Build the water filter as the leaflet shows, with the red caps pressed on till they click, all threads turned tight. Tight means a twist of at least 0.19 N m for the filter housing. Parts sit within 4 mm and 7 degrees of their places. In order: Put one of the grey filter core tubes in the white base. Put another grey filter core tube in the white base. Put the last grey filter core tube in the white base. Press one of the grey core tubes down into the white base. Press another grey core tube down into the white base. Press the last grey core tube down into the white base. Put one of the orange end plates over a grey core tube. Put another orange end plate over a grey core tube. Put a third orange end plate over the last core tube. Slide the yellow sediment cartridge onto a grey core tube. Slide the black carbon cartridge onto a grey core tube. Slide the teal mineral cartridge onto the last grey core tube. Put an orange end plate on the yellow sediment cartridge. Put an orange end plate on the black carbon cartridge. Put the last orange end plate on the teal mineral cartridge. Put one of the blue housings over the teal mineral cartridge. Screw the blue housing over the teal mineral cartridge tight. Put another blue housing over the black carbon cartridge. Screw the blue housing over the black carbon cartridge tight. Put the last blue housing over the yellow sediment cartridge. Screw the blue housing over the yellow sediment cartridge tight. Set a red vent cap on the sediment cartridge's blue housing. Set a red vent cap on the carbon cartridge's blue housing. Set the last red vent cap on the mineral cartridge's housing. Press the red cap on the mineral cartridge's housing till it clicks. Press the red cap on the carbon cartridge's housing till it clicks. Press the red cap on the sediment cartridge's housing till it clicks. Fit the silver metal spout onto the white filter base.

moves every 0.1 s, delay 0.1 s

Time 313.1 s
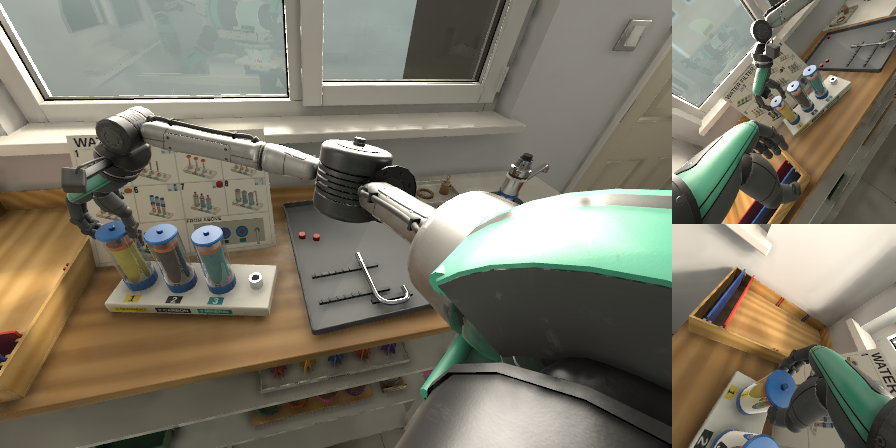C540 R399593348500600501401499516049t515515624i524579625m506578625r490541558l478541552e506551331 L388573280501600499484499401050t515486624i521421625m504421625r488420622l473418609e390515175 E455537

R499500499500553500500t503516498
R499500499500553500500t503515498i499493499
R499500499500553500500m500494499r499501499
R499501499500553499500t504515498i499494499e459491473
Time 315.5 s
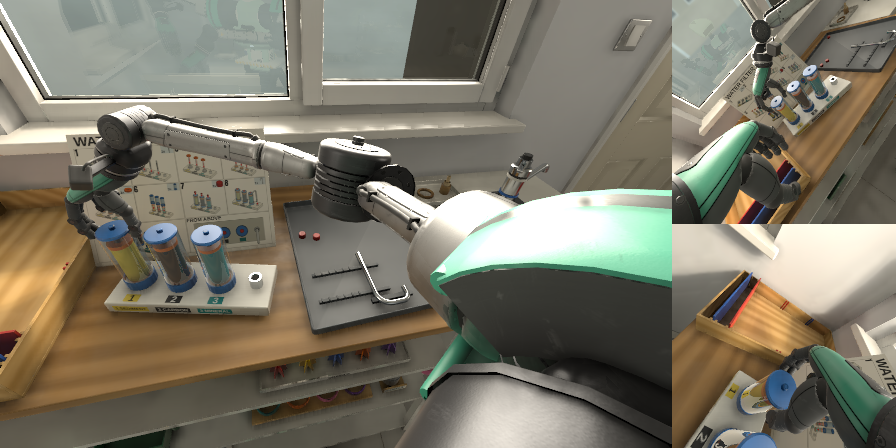C540 R399593348500600501400500492061t515509625i523585625m506585625r490540566l479540559e504551330 L388573280501600499484499401050t515486624i521421625m504421625r488420622l473418609e391515175 E455537

R500500500500477500500i500495500m500495500l500499501
R500499500500481500500t500499500i501500500m500499500
R500499500500481500500t500506499i500498499m500498499l500500499
R500500500501482500500t500513499i499494500m500495499r500500497l500500497
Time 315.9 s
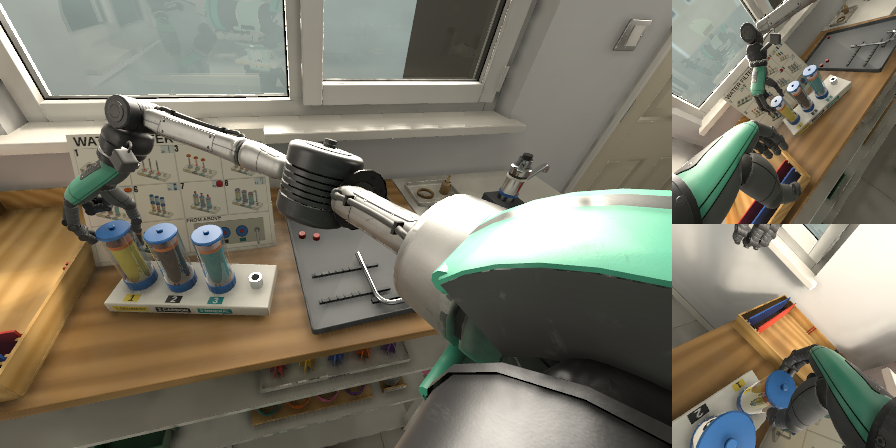C540 R399592348499600500411499455053t515512625i524580626m506580626r490540566l479539560e494549325 L388573280501600499484499401050t515486624i521421625m504421625r488420622l473418609e391515175 E455537

R500500499501487500500t500518497i499492499m500492498l501500497
Rt500516498r500500497l501501497
Rt500518497i500491499m500491498r500500497
Rl500500498
